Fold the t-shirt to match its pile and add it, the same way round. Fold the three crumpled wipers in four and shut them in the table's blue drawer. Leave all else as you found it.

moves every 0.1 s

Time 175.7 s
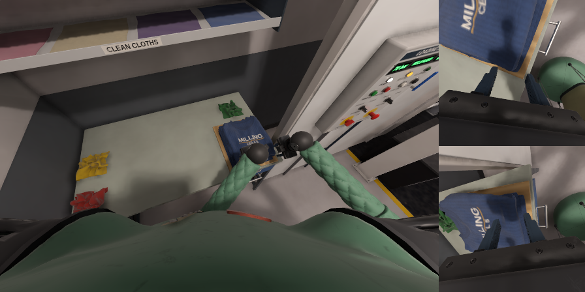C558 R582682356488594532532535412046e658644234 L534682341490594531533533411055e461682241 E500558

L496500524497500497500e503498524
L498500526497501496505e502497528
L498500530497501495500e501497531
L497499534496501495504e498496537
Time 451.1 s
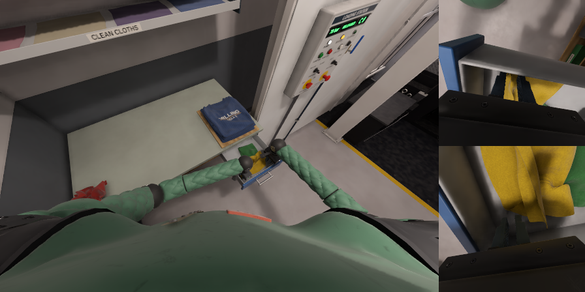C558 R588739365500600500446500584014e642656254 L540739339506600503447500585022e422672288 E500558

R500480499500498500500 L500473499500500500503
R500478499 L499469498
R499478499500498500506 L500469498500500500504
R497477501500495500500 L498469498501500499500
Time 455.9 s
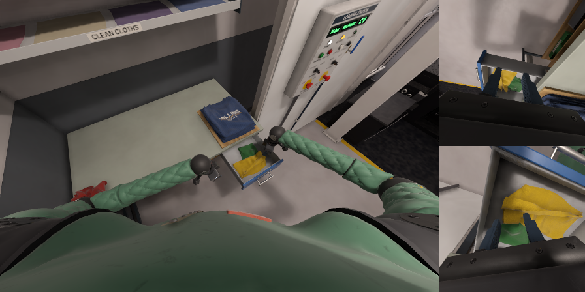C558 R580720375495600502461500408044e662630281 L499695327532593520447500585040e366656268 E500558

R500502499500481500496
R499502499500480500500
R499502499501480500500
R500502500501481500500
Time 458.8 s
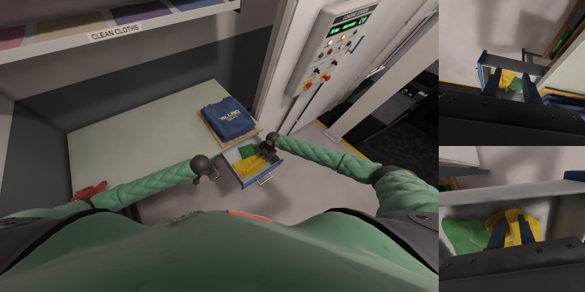C558 R581738375496600497564500423025e658628291 L499695327532593520447500585040e366656268 E500558

R498502500
R498500501500500499495
hold
R499498501
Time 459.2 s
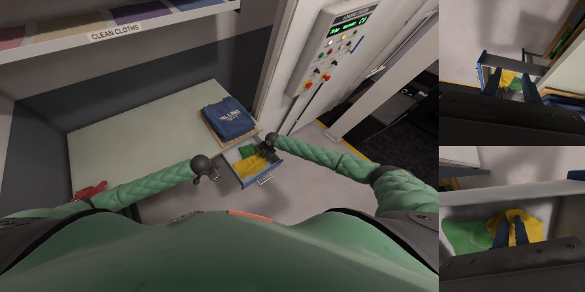C558 R580739376496600497564500424012e657629292 L499695327532593520447500585040e366656268 E500558

hold
R499498500500500500488
R499499499
hold
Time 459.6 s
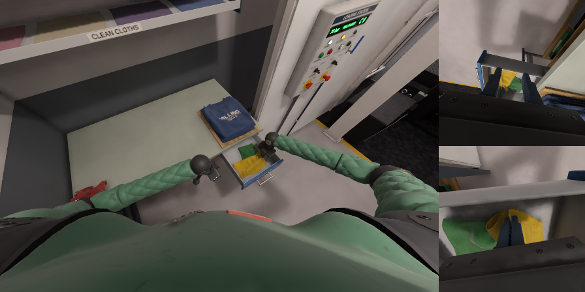C558 R580739376496600497564500424002e657629292 L499695327532593520447500585040e366656268 E500558

hold
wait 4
R500497498
R502496496500501500500
R504494494500502500500
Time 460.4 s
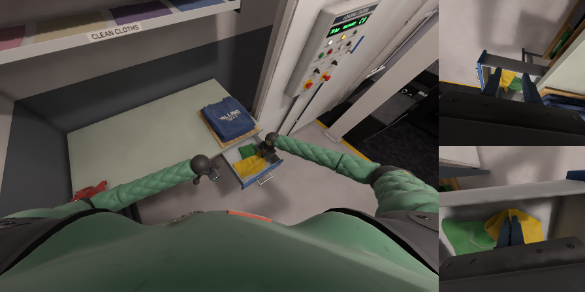C558 R581739375496600497564500423002e658628291 L499695327532593520447500585040e366656268 E500558

R505493492500502500500
R506492491500502500500
R506493491500503500500
R506495491500503500500
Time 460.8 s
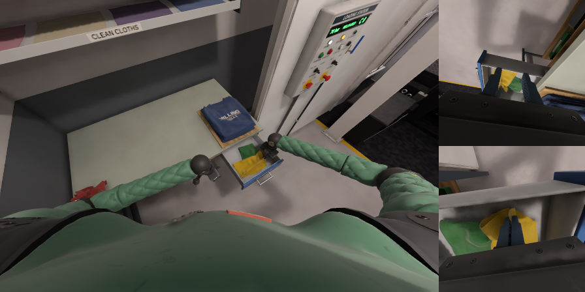C558 R583737372496600497561500421002e661626289 L499695327532593520447500585040e366656268 E500558

R505498491500503500500
R506501491500503500500
R507502490500504500500
R506503491500504500500
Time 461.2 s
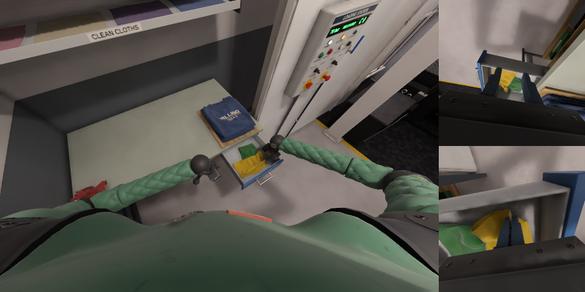C558 R586737369496600497558500418002e663625286 L499695327532593520447500585040e366656268 E500558

R505503492500503500500
R503502493500503500500
R502501494
R501500496500502500500
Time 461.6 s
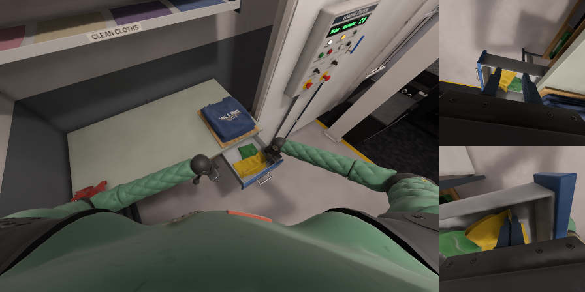C558 R588739367495600497554500416002e664625283 L499695327532593520447500585040e366656268 E500558

hold
hold
hold
R500499499500500499510
R501499497500500499512
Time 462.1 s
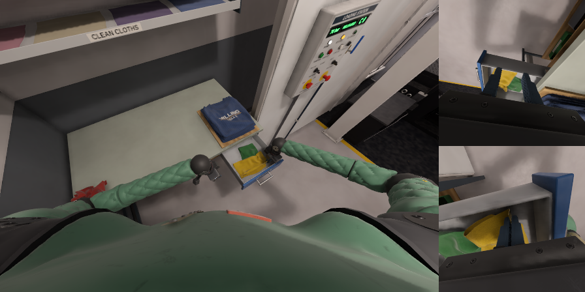C558 R588739366496600497553500415007e664625283 L499695327532593520447500585040e366656268 E500558

R501500496500500500500
R502500495
R502501495
R502501495
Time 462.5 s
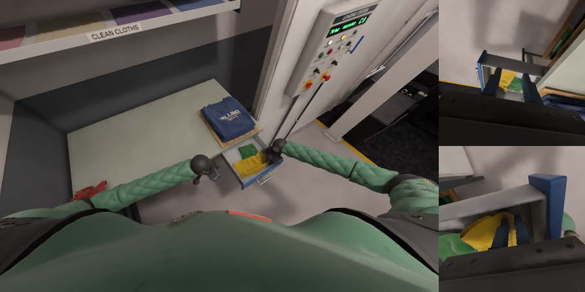C558 R589740365495600497553500415014e665625282 L499695327532593520447500585040e366656268 E500558

R502502495
R502501495
R501501496
R501499497
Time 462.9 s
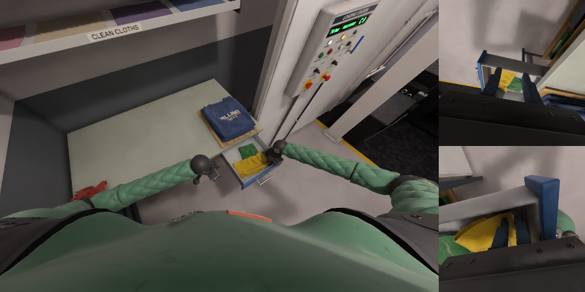C558 R590741363496600497553500415014e666625281 L499695327532593520447500585040e366656268 E500558

R500495498
R500489499500501500500
R499483499
R499478500500502500500
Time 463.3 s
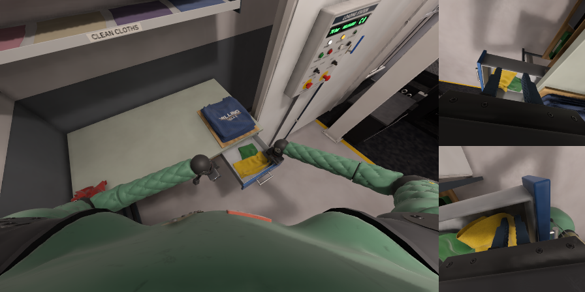C558 R591738363495600497552500415014e667623281 L499695327532593520447500585040e366656268 E500558

R498476500500502500500
R498477501500503500504
R497478502500505500500
R495480503500507500508
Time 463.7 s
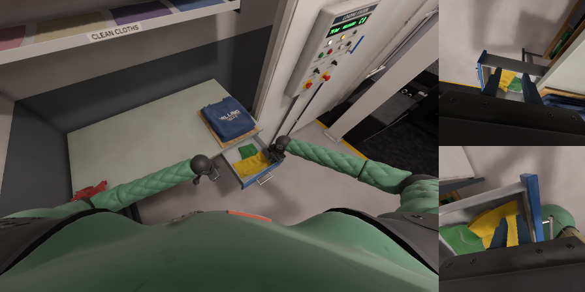C558 R590730363495600497549500413018e670620280 L499695327532593520447500585040e366656268 E500558

R493482505500510500500
R492483507500511500504
R492486507500512500500
R492489506500513500503
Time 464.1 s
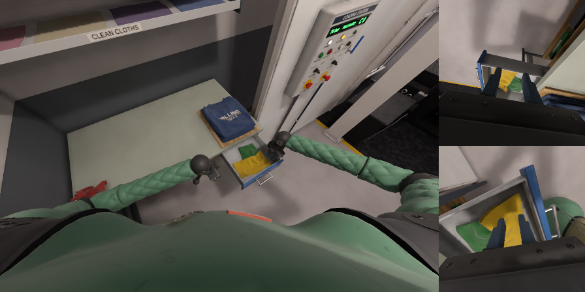C558 R587722366495600498534500406026e669619281 L499695327532593520447500585040e366656268 E500558

R494493504500514500500
R495496504500515499500
R496498503500515499500
R495498503500516500505
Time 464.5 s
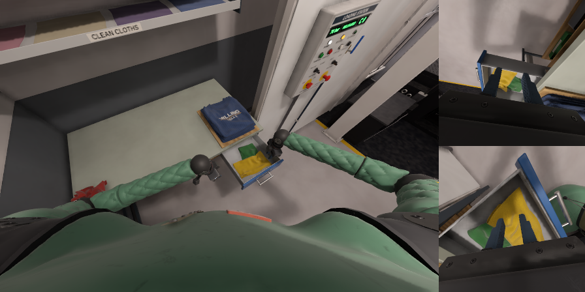C558 R585721368495600499516500401029e668622281 L499695327532593520447500585040e366656268 E500558

R496497504501517500500
R496497503501518500503
R496498503500518500500
R495498503500518500503
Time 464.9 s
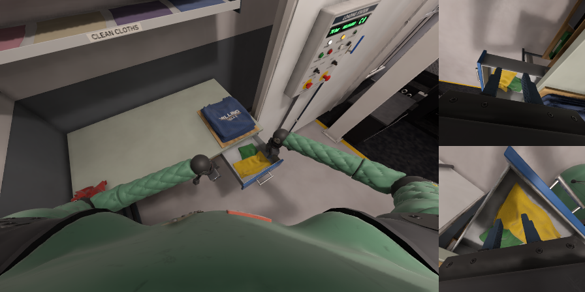C558 R584720370495600501488500401037e666624280 L499695327532593520447500585040e366656268 E500558

R495498503500519500500
R496498503500519500500
R497497503500518500500
R497498502500518500505
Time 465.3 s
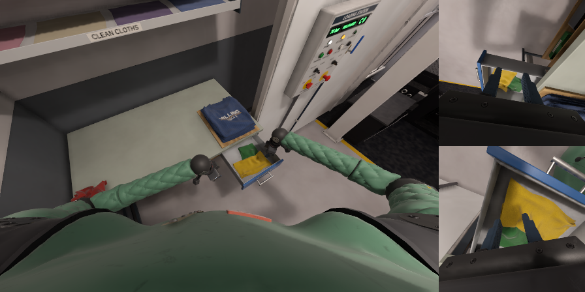C558 R583720372495600502462500408040e664628279 L499695327532593520447500585040e366656268 E500558

R497498502500518500500
R497498502500518499503
R497498502501517499500
R497498502501516500503
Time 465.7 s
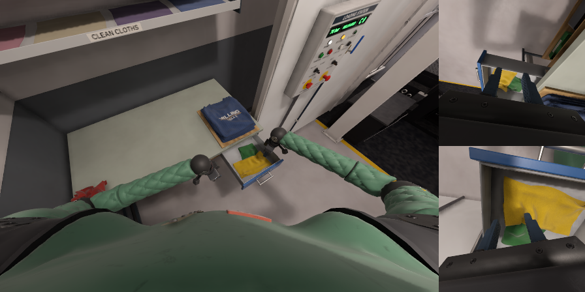C558 R582720373496600503441500419048e662631278 L499695327532593520447500585040e366656268 E500558

R497498501500516500500
R497498501500515500500
R498499500500513500500
R498499500500512500505
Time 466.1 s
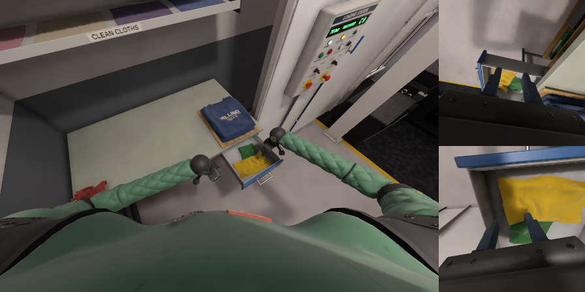C558 R581720373496600504423500436051e661634277 L499695327532593520447500585040e366656268 E500558

R499498500500511500500
R499498500500510500500
R499498499500506500500
hold
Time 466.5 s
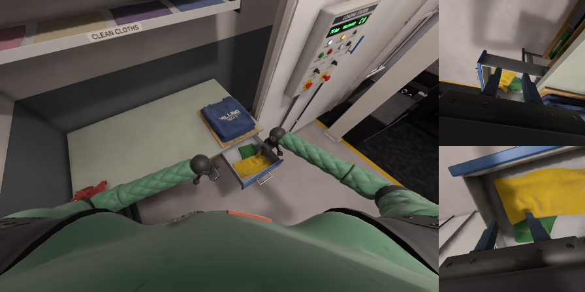C558 R581720374497600504415499447056e660635276 L499695327532593520447500585040e366656268 E500558

hold
hold
R499504499500501500500
R500510499500503500500e494504504
R500519500499504501500
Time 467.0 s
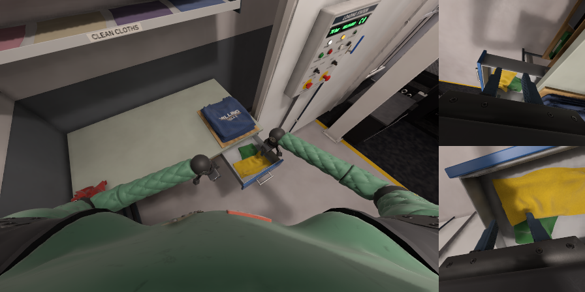C558 R581722374497600504414499448056e659636276 L499695327532593520447500585040e366656268 E500558

R500525500499504501497
R499530499498504501500
R500529499499504501500
R500526500499503501500
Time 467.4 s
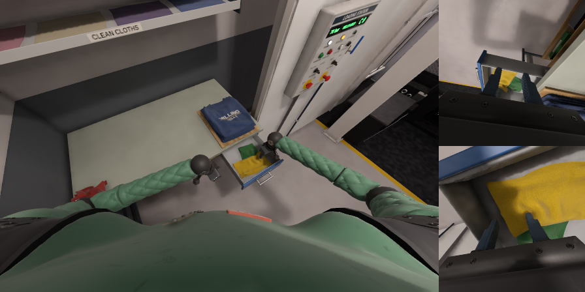C558 R581734374495600502412496453053e654640276 L499695327532593520447500585040e366656268 E500558

R500522499499503501500
R499516500
R499512499
R500507499
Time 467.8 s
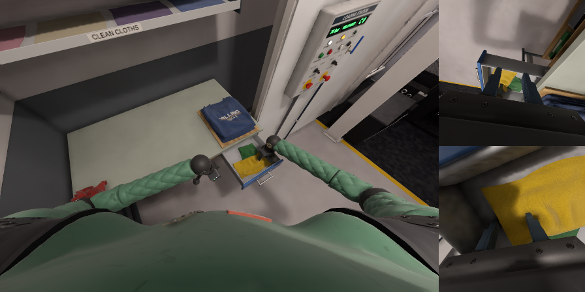C558 R581742374494600501410495456053e651644276 L499695327532593520447500585040e366656268 E500558

R500504499501500500496
R500502499
R500502499500500500490
R499502499499500501500
